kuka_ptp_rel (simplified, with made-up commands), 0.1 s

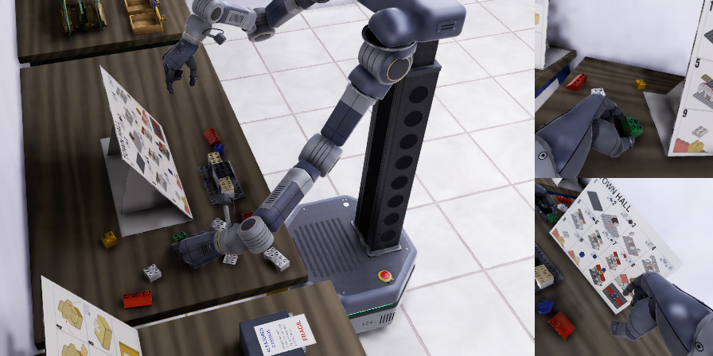R joints 43 48 -59 103 39 -85 13, 524 -161 184, 0 0 -100, 94 35 0, 35, tips 15 12 124, 15 81 126, 6 44 75, -9 40 66, -21 39 59. L joints 11 34 36 52 41 -66 -24, 619 287 18, 20 -73 -65, -96 -27 0, 15, tips 16 -27 124, 16 -69 125, 7 -44 64, -10 -42 57, -21 -41 52. Torso joints 572. Base. Camera 732 1346 1243, -22 -69 -69, -96 29 1

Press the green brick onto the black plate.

R: GRIP(35.1)
L: PTP_REL {A1 -0.14, A2 -0.19, A3 -0.31, A4 0.55, A5 -0.71, A6 0.29, A7 0.20}
L: GRIP(0.0)
